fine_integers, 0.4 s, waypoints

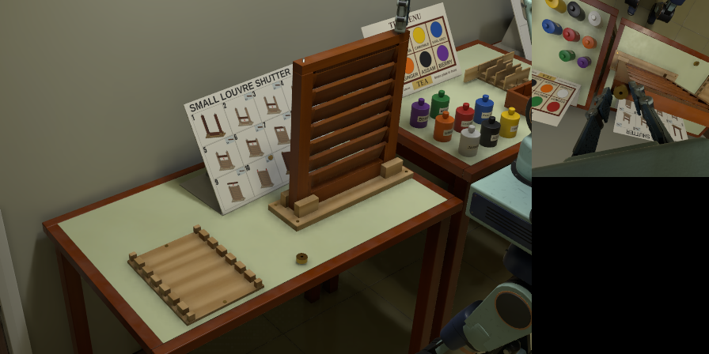R 541 -66 456, 1 0 -100, -59 81 -1, 37. Base. Camera -685 1302 1169, 66 -51 -55, -61 -80 1
54095,-6602,45605,-9670,29832,-64,3727,0,0,0

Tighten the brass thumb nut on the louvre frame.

54114,-6597,45574,-21713,22616,-7,3728,4,11,0
